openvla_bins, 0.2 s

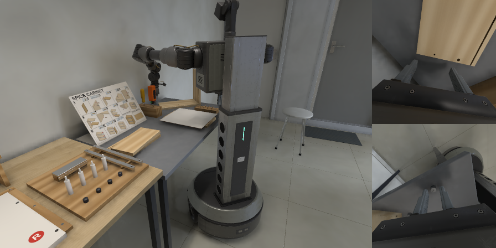R 283 -170 1642, -12 96 26, 72 26 -64, 28. L -250 -192 1675, 3 91 41, 28 38 -88, 80. Base. Camera 1279, -3 -91 -40

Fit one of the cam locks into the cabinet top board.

128 131 129 128 128 128 0 128 128 128 128 128 128 185 128 128 128
